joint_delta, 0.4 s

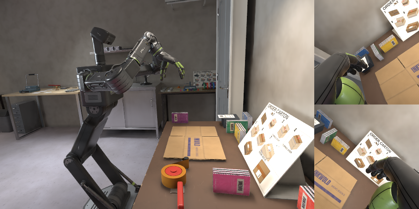R joints 91 39 -54 110 68 -104 53, 487 -149 432, 3 2 -100, 99 12 3, 89, tips 15 -5 124, 21 99 126, 4 100 125, -12 100 122, -28 99 105. L joints 92 37 -57 116 66 -109 66, 464 132 421, 4 0 -100, -100 0 -4, 89, tips 15 5 124, 21 -99 126, 4 -100 125, -12 -100 122, -28 -99 105. Torso joints 464. Base. Camera 593 -1136 528, -19 95 -23, 98 18 -7

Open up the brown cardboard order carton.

R369502475491442721353465t500520500i500482500m500481500r500481500l501486504 L476502322620368600663465t500480500i500518500m500519500r500519500l501514504 B500500500
